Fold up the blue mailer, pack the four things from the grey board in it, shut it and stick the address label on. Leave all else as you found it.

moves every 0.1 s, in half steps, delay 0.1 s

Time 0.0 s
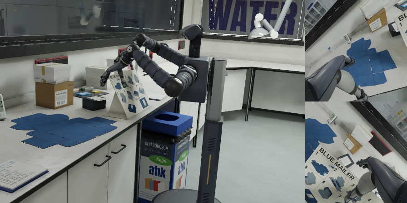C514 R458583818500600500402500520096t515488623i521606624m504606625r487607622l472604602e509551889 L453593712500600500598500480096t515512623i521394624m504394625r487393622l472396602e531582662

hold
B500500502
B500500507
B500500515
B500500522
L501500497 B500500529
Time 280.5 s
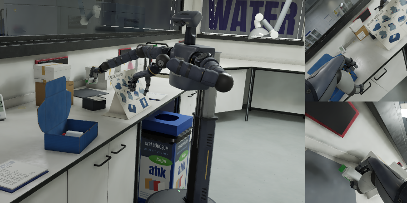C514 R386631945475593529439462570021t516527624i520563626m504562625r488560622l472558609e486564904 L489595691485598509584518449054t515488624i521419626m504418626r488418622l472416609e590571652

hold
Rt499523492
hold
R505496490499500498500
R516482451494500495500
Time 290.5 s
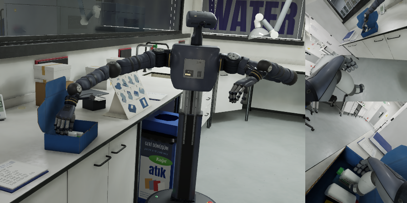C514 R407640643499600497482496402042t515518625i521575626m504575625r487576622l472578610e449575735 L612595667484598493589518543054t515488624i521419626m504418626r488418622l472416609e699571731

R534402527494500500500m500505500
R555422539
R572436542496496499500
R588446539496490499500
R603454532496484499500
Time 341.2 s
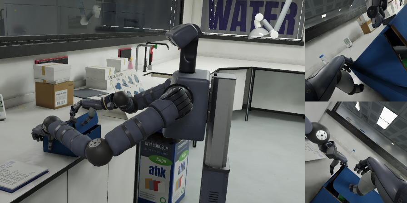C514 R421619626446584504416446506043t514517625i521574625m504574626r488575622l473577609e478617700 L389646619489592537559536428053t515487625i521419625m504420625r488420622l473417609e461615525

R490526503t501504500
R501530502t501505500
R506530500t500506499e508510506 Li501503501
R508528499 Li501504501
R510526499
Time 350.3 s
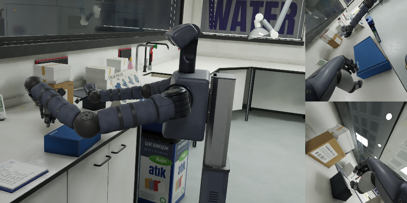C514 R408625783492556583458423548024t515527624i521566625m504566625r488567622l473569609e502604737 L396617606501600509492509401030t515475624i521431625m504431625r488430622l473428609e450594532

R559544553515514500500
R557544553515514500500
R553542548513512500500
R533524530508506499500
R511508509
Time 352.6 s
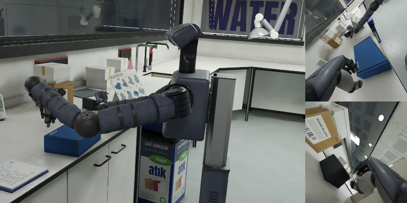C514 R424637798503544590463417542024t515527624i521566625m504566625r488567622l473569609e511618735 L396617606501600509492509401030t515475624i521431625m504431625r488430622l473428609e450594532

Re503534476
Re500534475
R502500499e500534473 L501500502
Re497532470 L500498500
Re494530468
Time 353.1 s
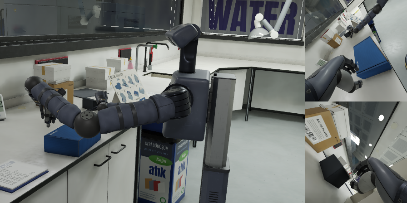C514 R424637798503544590463417542024t515527624i521566625m504566625r488567622l473569609e512628728 L396617606501600508492509401030t515475624i521431625m504431625r488430622l473428609e450594532

hold
hold
hold
R506504525500502500500
R509506549
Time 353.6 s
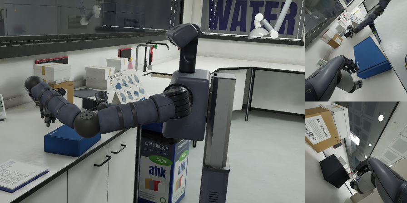C514 R424637798503544590463417542024t515527624i521566625m504566625r488567622l473569609e511631724 L396617606501600509492509401030t515475624i521431625m504431625r488430622l473428609e450593532

R504504553
R498502545
R491500538
R489500531
R493500517
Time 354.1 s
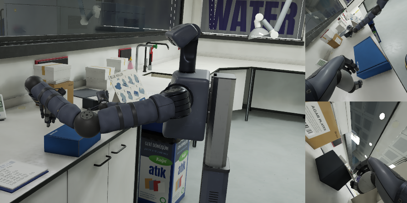C514 R425638811504544590463417542024t515527624i521566625m504566625r488567622l473569609e507626726 L396617606501600508492509401030t515475624i521431625m504431625r488430622l473428609e450593532

R497500505
hold
Rt500503500i500497500m500496500r500495500l500495500
Rt500504500m500495500r500494500
Rt500504500i500497500m500495500r500494500l500495500
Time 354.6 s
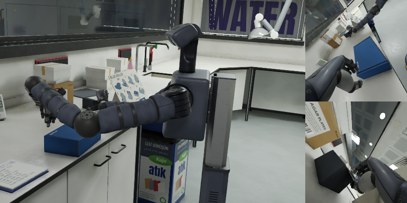C514 R424638813504544590463417542021t515528624i521564625m504564625r488564622l473566609e504625726 L396617606501600509492509401030t515475624i521431625m504431625r488430622l473428609e450593532

Rt500504500i500496500m500495500r500494500l500494500
Rt500503500m500495500r500494500l500494500
Rt500504500i500496500m500495500r500494499l500494500
Rt500504500i500496500m500495500r500494499l500494500
Rt500504500i500496500m500495500l500495500
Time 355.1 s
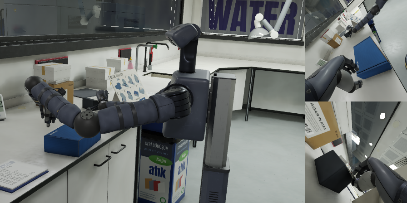C514 R424638813503544590463417542008t515534624i521559625m504556625r488555622l472557610e504625726 L396617606501600509492509401030t515475624i521431625m504431625r488430622l473428609e450593532

Rt500504500i500496500m500495500r500497500
Rt500504500i500496500
Rt500504500i500501500
Rt500503499i500498499r500497500l500497500
Rt501509496i499494497m501497498
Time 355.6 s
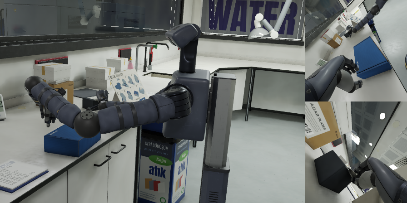C514 R424638813503544590463417542000t515539625i521556626m504551626r488551621l472553610e505625726 L396617606501600509492509401030t515475624i521431625m504431625r488430622l473428609e450593532

Rt501515494i499491497m501495497
Rt502516494i499491497
Rt501515494m500494497
Rt501513495
hold
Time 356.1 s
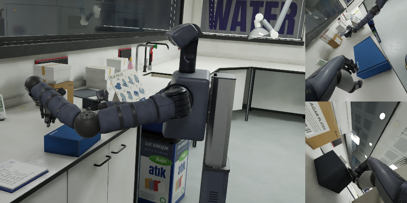C514 R424637813503544590463417542000t515541623i520555625m504552625r488548621l473550610e505624726 L396617606501600509492509401030t515475624i521431625m504431625r488430622l473428609e450593532

hold
R503496497
R507490496
R512484490
R515478487t501507498i500494498m501496498l500499500
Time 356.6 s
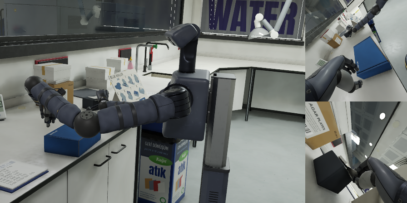C514 R424636812503544590463417542000t515542623i520555625m504551625r488548621l473550610e506625726 L396617606501600508492509401030t515475624i521431625m504431625r488430622l473428609e450593532

R516474484
R516470478
R509462468
R497454459
R481450447
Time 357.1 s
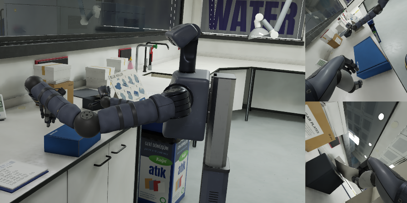C514 R428628805503544590463417542000t516542623i521554625m504551625r488548621l473549610e513628728 L396617606501600508492509401030t515475624i521431625m504431625r488430622l473428609e450593532

R464448434
R451450425
R442458424
R440466423
R443476428
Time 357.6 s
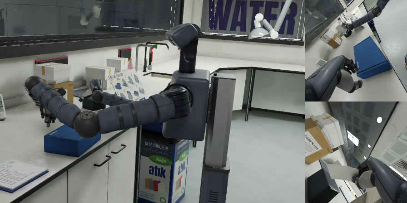C514 R417616789503544590463417542000t516542623i521554625m504551625r488548621l473549610e504628722 L396617606501600508492508401030t515475624i521431625m504431625r488430622l473428609e450593532

R465486455
hold
hold
hold
hold
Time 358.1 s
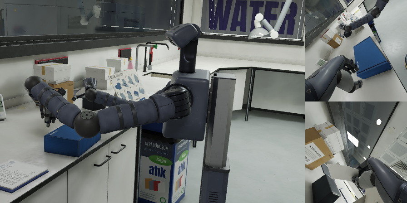C514 R410613779504544590463417542000t516542623i521554625m504551625r488548621l473549610e496627717 L396617606501600508492509401030t515475624i521431625m504431625r488430622l473428609e450593532

hold
R507498443503490497500
R515496390506482494500e541542495
R519494370506478492500t500508497i500494498m500495498r500499500
R520490372506478492500t500510496i500493497
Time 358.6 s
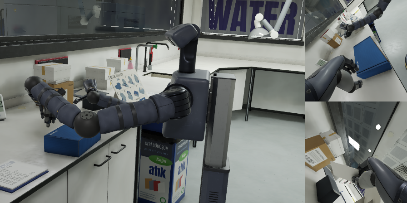C514 R411612764497542591457417536000t516542623i521554625m504551625r488548621l473549610e501631716 L396617606501600508492508401030t515475624i521431625m504431625r488430622l473428609e450594532

R518494371508478491500t500511496i500492497m500494497
R518496371508478491500t500512496
R518494372508480493500t500512495i499492497e514522479
R521492374506480494500m501493497e507518477
R520492372506478492500e503520470
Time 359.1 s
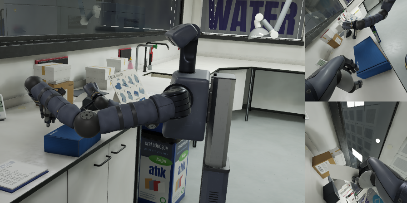C514 R416610729480536591445419521000t516542623i521554625m504551625r488547621l473549610e508640711 L396617606501600509492509401030t515475624i521431625m504431625r488430622l473428609e450593532

R518494371508478491500e499520463
R518494371508478491500e493518458 L500500500
R516492371506478492500e489516453
R514496372505482494500e482514445
R512498372505486496500t500510497i500494498m500494497e477510436
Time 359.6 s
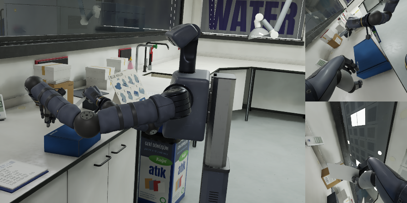C514 R419608697466533588437422505000t516541623i521553625m504550626r488547621l473549610e507645700 L396617606501600508492509401030t515475624i521431625m504431625r488430622l473428609e450594532

R504504373503490497500t500512496i500493497e473508421
R495510373t500510497e469502409
R493512372t500507497i499495498m500495497e469496403
R494514376t500508497e464484415
R494522395t500510496i499494498e459474444
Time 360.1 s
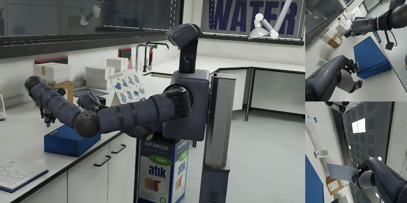C514 R419610658460532586435424499000t516541624i521554625m503550625r488547621l473549610e500647678 L396617606501600508492509401030t515475624i521431625m504431625r488430622l473428609e450594532

R494528422t500512496i499492497m501495497e462470466
R496518461t500513495e478482484
R499506490m501494497
Rt500510496i500493497
Rt500507498i500494498m501495498
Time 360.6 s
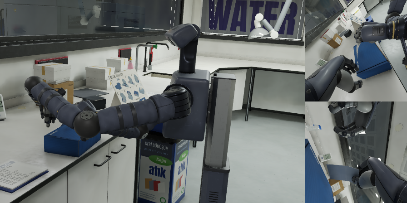C514 R418615644460532586436424498000t515542623i520554625m504550625r488547621l473549610e492641669 L396617606501600508492509401030t515475624i521431625m504431625r488430622l473428609e450594532

Rm501495497
hold
R498500501i500495498
hold
R498500501
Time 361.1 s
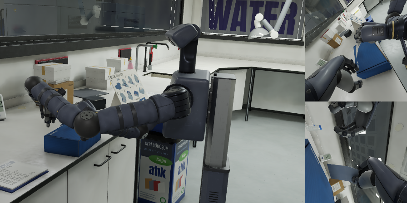C514 R418615644460532586435424499000t516541624i521553625m504550625r488547621l473549610e492641669 L396617606501600509492509401030t515475624i521431625m504431625r488430622l473428609e450594532

hold
hold
hold
R496508508e496496508
R493516511500502500500e492494515
R494518508e492494513
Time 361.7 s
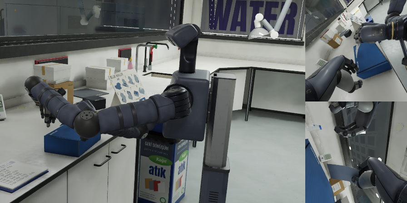C514 R418615644460532586435424499000t516541624i521554625m504550625r488547621l473549610e492641670 L396617606501600509492509401030t515475624i521431625m504431625r488430622l473428609e450594532

R499516503e495494510
R502516499e495494510
R504516499e497496509
R510520499e504504505
R514522498 L500500500
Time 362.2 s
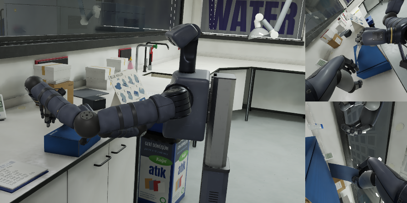C514 R417620645461532586435424499000t516541624i521554625m504550625r488547621l473549610e490640673 L396617606501600509492509401030t515475624i521431625m504431625r488430622l473428609e450594532

R515526495
R515526495
R514526498
R512522498
R510518497
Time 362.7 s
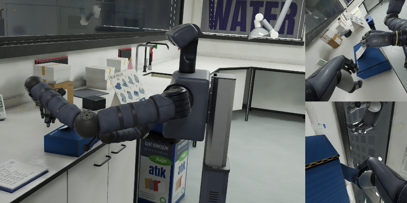C514 R421627644461532586435424499000t516541624i521554625m504550625r488547621l473549610e494643673 L396617606501600509492509401030t515475624i521431625m504431625r488430622l473428609e450594532

R508512498
R504506499
hold
hold
L511508547498506501500
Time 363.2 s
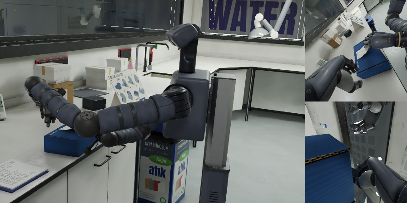C514 R423630644461532586435424499000t516541624i521554625m504550625r488547621l473549610e495644673 L396617606501600509492509401030t515475624i521431625m504431625r488430622l473428609e450594532

L521516592496514501500
R501500504 L526520614496516499500
R501500504 L525518612496516501500e481494579
L524518608496516501500
L524522602496514501500
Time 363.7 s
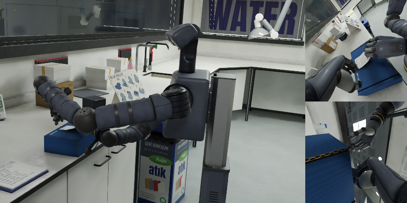C514 R423630644461532586435424499000t516541624i521554625m504550625r488547621l473549610e495644673 L401621628501600505481506402030t515475624i521431625m504431625r488430622l473428609e446594548

L520544584
L516564562
L510560532
R499500498 L502540508
L499518498
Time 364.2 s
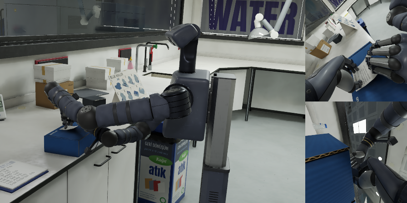C514 R423630644461532586435424499000t516541624i521554625m504550625r488547621l473549610e495644673 L406634648501600503475503403030t515475624i521431625m504431625r488430622l473428609e446598564

Rt499509497i499494498 L501512497500502500500
Rt499511496i499493497 L500512500
R499500503t499512495i499492497m500494497 Lt500502501
Rt499507497i500495498m500496498
Rt500502499i500499499m500499499 Lt499502501
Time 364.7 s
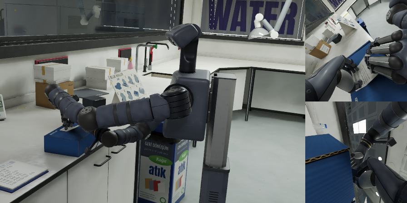C514 R423630644461532586435424499000t516541624i521553625m504550625r488547621l473549610e495644673 L406634648501600503474503403029t515475624i521431625m504431625r488430622l473428609e446598565

Rt500499500i500501500m500501500r500501500l500501500
Rt500498500i500502500m500502500r500503500l500503500
Rt500496500i500503500m500504500r500504500l500504500 Lt499503501
Rt499495500i500505500m501505500r500505500l500505500
Rt498486500i500512500m500514500r500516500l500515500
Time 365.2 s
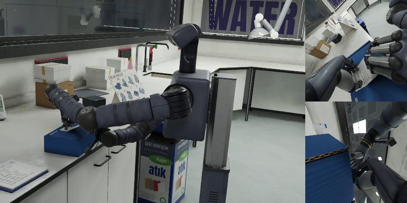C514 R423630644461532586435424499000t517539624i521556625m504552625r488550621l473552609e495644673 L406634648501600503474503403029t515475624i521431625m504431625r488430622l473428609e446598565

Rt497483500m500514500
Rt496483500r500509500l500509500
R500500500t495487500r500507500l500507500 L499514496
R502500499t494490500i500501500
R508500499t493493500 Lt498504500
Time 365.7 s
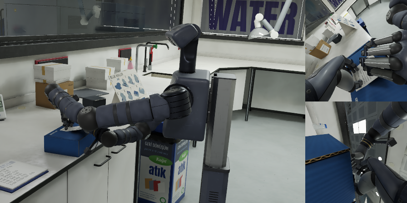C514 R422630644461532586436424499030t518522623i521567625m504568625r488566621l473567610e495644673 L406634648501600503474503403029t516475625i521431625m504431625r488430622l473428609e446598565

R516500497t493495500e511510496
R523500495t493497500 Lt497505500
R529498491t499505501 Lt496505501
R533500492t503508501 L497512497
R538494494497498499500t503499500i500508500m500508500r500508500l500508500 Lt497505501
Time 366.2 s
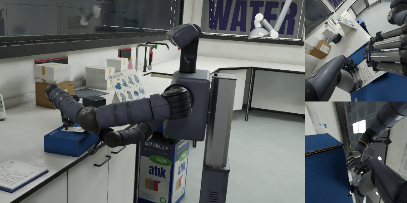C514 R427630643461532586436424499035t512518624i521568625m504568625r488569621l473571610e498646672 L406634648501600503474503403029t516475624i521431625m504431625r488430622l473428609e446598565

R549468514491490499500t502488500i500516500m500516500r500514500l500516500e541526516
R555442541484482501500r500514500e568538529 Lt496506501
R550440572484482501500l500507499e562528556
R539452597488488502500m500503500e543510581
R526466607492492501500e548506585 Lt496506501
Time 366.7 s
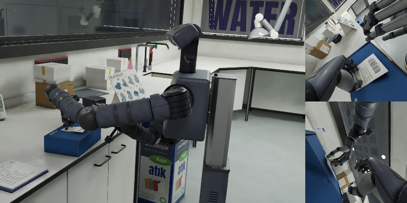C514 R441620650452541577435424500058t515510624i521583625m504583625r488584621l473586610e510652679 L407634648501600503474504403029t515475624i521431625m504431625r488430622l473428609e446598565

R518474610494494500500e559504580 Lt496506501
R514480609496496499500e556492589
R510486604496496501500e547480594
R504492564e528484562 Lt496507500
R498498521
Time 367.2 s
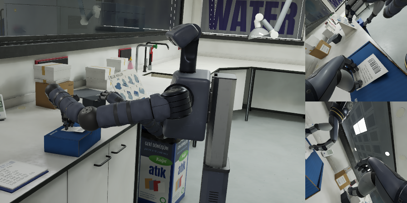C514 R446613679447545571436423500060t515509624i521584625m504584625r488585621l473587609e524651704 L407634648501600503475504403029t515475625i521431625m504431625r488430622l473428609e446598565

hold
hold
L496512495500500500500
Lt495507501
R496502499 Lt497505501
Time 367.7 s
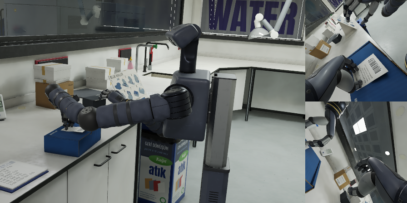C514 R447612682446545571436423501060t515509624i521584625m504584625r488585621l473587609e525650707 L407634648501600503475503403029t515475624i521431625m504431625r488430622l473428609e446598565

R496504499 Lt500497500i500503500m500502500
Lt501492499i500505499m500503499
R496502501 Lt500501501i500499500m500499500
Lt499503501
Lt498505501
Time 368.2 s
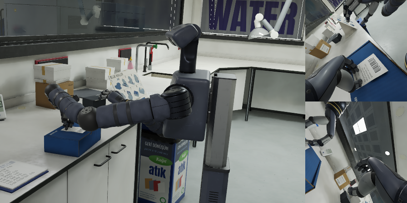C514 R446613682446545571436423500060t515509624i521584625m504584625r488585621l473587609e525650707 L406634648501600503475503403024t516472624i521434625m504432625r488430622l473428609e446598564

L498512501
L504512499t498505501
L517512495
L527512491e503512470
L530512490e503512470
